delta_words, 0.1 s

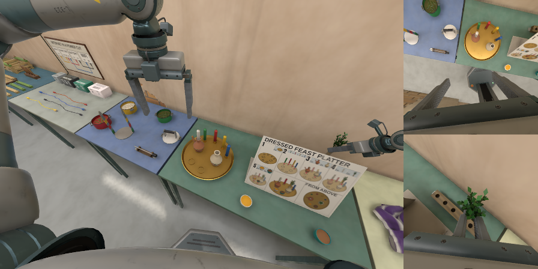R 681 575 404, -7 87 48, 99 0 14, 18. L -108 270 335, 0 100 0, 99 0 -10, 128. Base. Camera 741, 0 75 66, 100 0 0

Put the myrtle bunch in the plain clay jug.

R left 60 up 8 away 30 cw 2 close 2 L near 1 tipaway 0 B500500500
